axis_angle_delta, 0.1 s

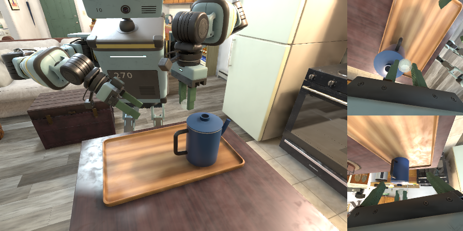R 528 101 1071, 4 79 -62, -97 -12 -22, 110. L 550 260 1105, 0 -1 -100, -86 -51 1, 33. Base. Camera 1040 225 1358, -85 -1 -52, -1 100 0

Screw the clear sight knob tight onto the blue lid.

right position: 2.0 2.7 -2.2; rotation: 0.50 0.31 -0.81 8.8
left position: 0.9 3.0 0.4; rotation: 0.00 0.00 1.00 7.8; gripper: 0.0
base: 0.0 0.0 0.0
